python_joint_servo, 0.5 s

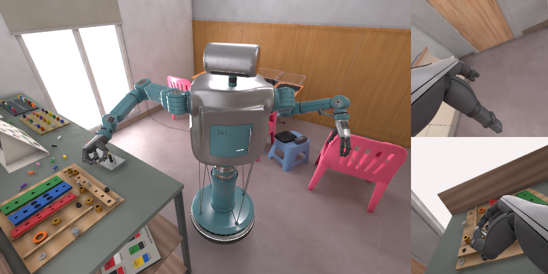R joints 104 144 -109 120 145 -15 4, 315 -561 134, 77 48 -43, 53 -85 0, 0, tips 18 36 106, 19 56 108, 6 44 65. L joints -42 19 88 124 90 -88 -37, 145 541 51, 0 0 -100, -100 0 0, 96, tips 15 12 123, 21 -106 124, 4 -106 125. Torso joints 217. Base. Camera 951 -137 676, -83 2 -56, 3 100 -1
right.servo_j([1.818, 2.513, -1.898, 2.094, 2.539, -0.261, 0.069])
right.gripper.move(0.000)
right.move_thumb(0.018, 0.036, 0.106)
right.move_index(0.019, 0.056, 0.108)
right.move_middle(0.006, 0.044, 0.065)
left.servo_j([-0.738, 0.325, 1.542, 2.166, 1.568, -1.529, -0.651])
left.gripper.move(0.096)
left.move_thumb(0.015, 0.012, 0.123)
left.move_index(0.021, -0.106, 0.124)
left.move_middle(0.004, -0.106, 0.125)
torso.move(0.217)
base.move(0.000, 0.000, 0.000)

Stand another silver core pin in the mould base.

right.servo_j([1.766, 2.343, -2.110, 2.312, 2.419, 0.533, 0.346])
right.move_thumb(0.018, 0.039, 0.105)
right.move_index(0.020, 0.053, 0.106)
